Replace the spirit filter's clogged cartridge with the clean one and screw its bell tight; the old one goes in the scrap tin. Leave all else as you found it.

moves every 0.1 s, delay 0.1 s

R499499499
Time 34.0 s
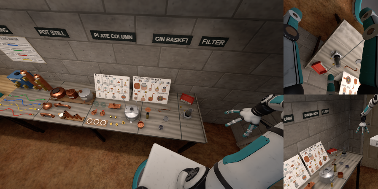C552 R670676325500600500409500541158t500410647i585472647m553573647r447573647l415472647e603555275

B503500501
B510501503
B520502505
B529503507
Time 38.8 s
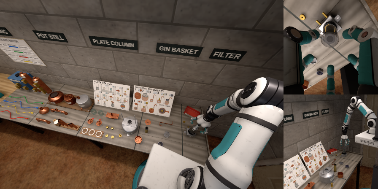C552 R617717330500600500463500407082t500451647i547485647m529540647r471540646l453485647e591564291

hold
hold
R500498499
R500498498
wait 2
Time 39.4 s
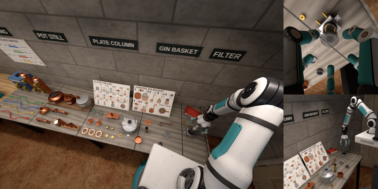C552 R617717330500600500463500407082t500451647i547485647m529540647r471540646l453485647e591564291

hold
R501501500t500504500i496501500m498497500r501498501l504501500
R501504500t500506500i495501500m497495500r502496501l505501500
R501509500t500506500i494501500m497495500l506501500
R501514501t500506500i494502500m496495500r503496500l506502500
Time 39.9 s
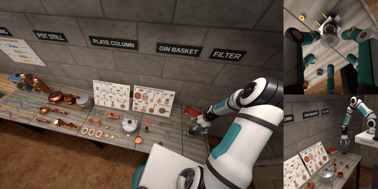C552 R618718330500600500463500407077t500454647i545486647m527538647r472539647l455486647e591565291

R500521500t500506500i494502500m496495500r504496500l506502500
R500527499t500506500i494502500m496495500r504496500l506502500
R500528499t500506500i494502500m496495500r504495500l506502500
R500525499t500506500i494502500m496495500r503495500l506502500
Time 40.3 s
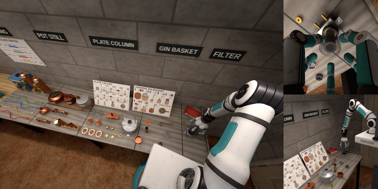C552 R618727331500600500463500407064t500462647i538488647m523532647r476534647l462488647e594572296

R500520499t500506500i494502500m496495500r503495500l506502500
R500515499t500506500i494502500m496495500r503495500l506502500
R500509499t500501499i494502499m496495499r504495499l506502499
R499504498i494502499m498497499r504495499l501500499
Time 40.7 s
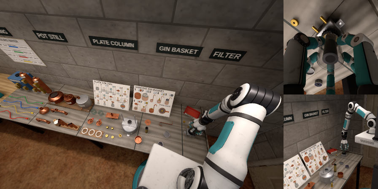C552 R618737331500600500463500407049t500468648i530490647m518526647r480528647l469490647e596579299

R499502498t500500499i499500499m500499499
Rt500507499i494502498m496495498r503496499l507503498
Rt500511496i489504495m493490495r506492496l513505495
Rt500514495i483506493m489486493r509488494l517506493
R499500498500499500500
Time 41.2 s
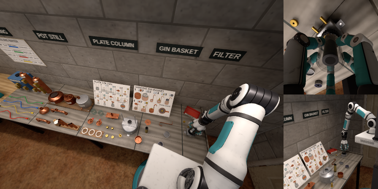C552 R618737331500600500463500407047t500469647i529490647m518525647r481526647l470490647e597580300

R499500497500498500500
R499500498500496500500
R499500498500491501500
R499500498500485501500
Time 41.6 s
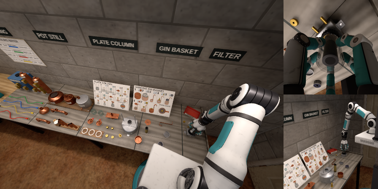C552 R618737331500600500466500406046t500469647i529491646m517525646r481525646l470490646e597580300

R499500498500476500500i484503494m492485494l515508494
R499500498500468500500i485501494m494484494r512490494
R498500498500459500500
R498500498500452500500i485501494m495484493l515510493
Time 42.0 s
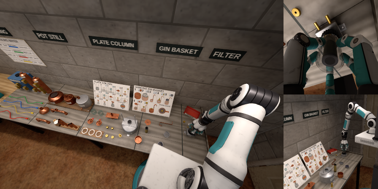C552 R618737331500600500491500400046t500469647i528493646m515526646r479524646l470488647e597580300

R499500498500449500500
R499500498500447500500m491486493r508488494l516507493
R499500498500446500500
R499500498499445500500
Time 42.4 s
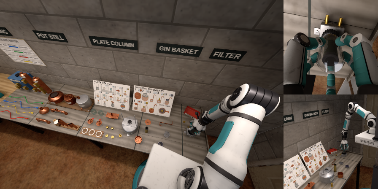C552 R618737331500600500564500423046t500469647i529490646m519524647r483526646l470491646e597580300

R499500498499445500500i484505493m489487493r507487494l515505493
R499500497500445501500
R499500497500445501500
R499500497500445500500
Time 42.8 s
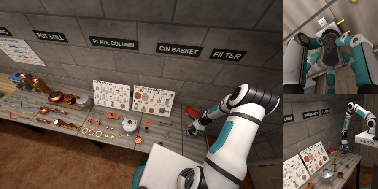C552 R618737331500600500600500494046t500470647i529491646m518525647r482525646l471490646e597580300

R499500497499445500500
R499500497499446500500
R500500497500447500500
R500500497500448500500
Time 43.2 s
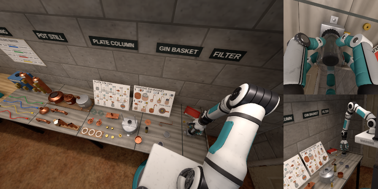C552 R618737331500600500574500568046t500470646i529491646m518525647r482526646l470490646e597580300

R500500497499448500500
R500500498499447500500
R500500498500447500500
R500500498500447500500
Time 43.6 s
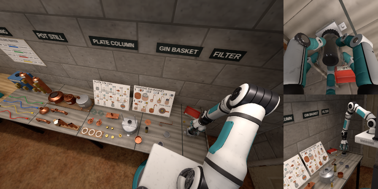C552 R618737331500600500506500600046t500470646i529491646m518525647r481526646l470490646e597580300

R500500498500448500500
R500500498500448500500
R500500498500447500500
R500500498500447500500
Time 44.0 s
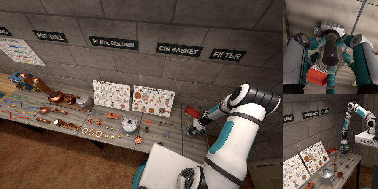C552 R618737331500600500434500575046t500470646i528491646m517525647r481525646l470490646e597580300

R500500498500447499500
R500500498500447499500i485503494m491485493r510487494l516506494
R500500498500447500500
R500500498500449500500
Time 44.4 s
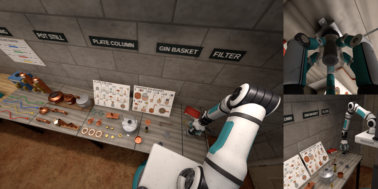C552 R618737331500600500400500507046t500470647i528491646m517525646r481525646l470490646e597580300

R499500498500454500500
R499500498500461500500
R499500498500471500500
R499500498500481500500
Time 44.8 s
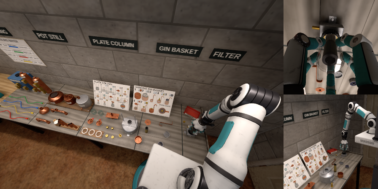C552 R618737331500600501417500444045t500469647i528491646m517524646r481525646l470490647e597580300

R499500498500490500500
hold
hold
R500499499
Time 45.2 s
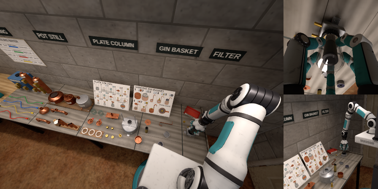C552 R618737331500600501429501430045t500469647i528490646m518524647r482525646l470490647e597579299

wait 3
R499500498t500510496i487503495m493489495r507490495l513506495
R499500498500501500500t500504498i495501498m497496498r503496498l505502498
R499500498500503500500t500499500i501500500m500501500r500501500l499500500
R499500498500506500500
R500501498500513500500m500501500r499501500
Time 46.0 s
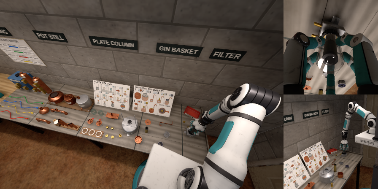C552 R618737331500600501427501432048t500467647i530490647m518525647r481526646l469489647e597579299

R500501499500521500500t500500499i501500500m500501500l499500500
R500500499500533500500t500498500i502500500m501502500r498502500l498499500
R500500499500543500500t500495500i506499500m504505500r497504500l496498500
R500499499500549500500t500495500m503504500r498503500
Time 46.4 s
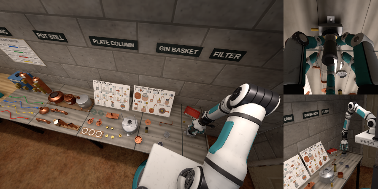C552 R618737331500600500406501465052t500466647i531489647m519527647r480528646l467489647e597580300

R500499500500551500500t500497500i503499500l498500500
R500499500500551500500t500500499
R500499500500551500500t500501500
R500499499500551500500
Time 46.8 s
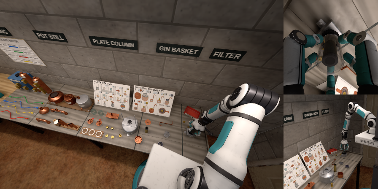C552 R618737331500600500408500539059t500462646i535488647m522530647r478530646l464489647e597580300

R500499499500551500500
R500500499500551500500
R500500499500552500500
R500499499500553500500
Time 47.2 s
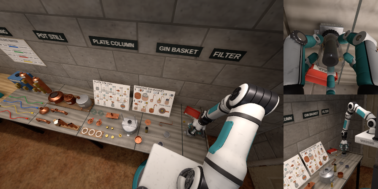C552 R618738331500600500461501592058t500463647i535488647m522530647r478530646l464489647e596580300

R500499499501554500500
R500499499501554500500
R500499499500553500500
R500499499500553500500
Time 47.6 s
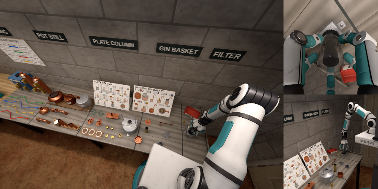C552 R618738331500600500530500595058t500463647i535488647m522530647r478530646l464489647e597580300

R500499499500553500500
R500499499500553500500
R500499499500553500500
R500500499500554500500
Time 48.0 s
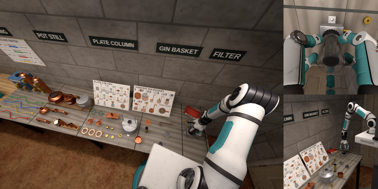C552 R618737331500600499589500546058t500463647i535488647m522530647r478530646l464489647e596580300

R500500499500554500500
R500499499501553500500
R500499499501553500500
R500499498500554500500
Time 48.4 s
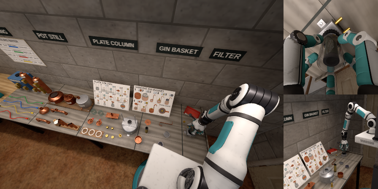C552 R617738331500600500595500468058t500463647i535488647m522530647r478530646l464489647e597580300

R500499499500554500500
R500499499500553500500
R500499499500553500500
R500499499500551500500
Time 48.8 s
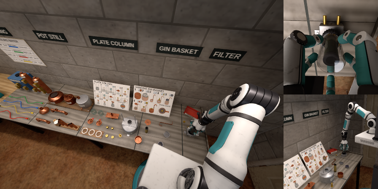C552 R618737331499600500533500406058t500463647i535488647m522530647r478530646l464489647e597580300

R500499499500547500500
R500499499500539500500
R500499499500528500500
R500500499500517500500
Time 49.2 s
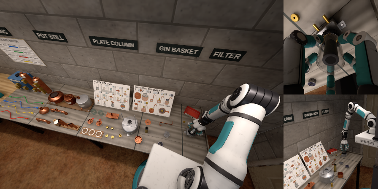C552 R618737331500600500470500405058t500463647i535488647m522530647r478530646l464489647e597580300

hold
R500499499
hold
R500499499500500500500
hold
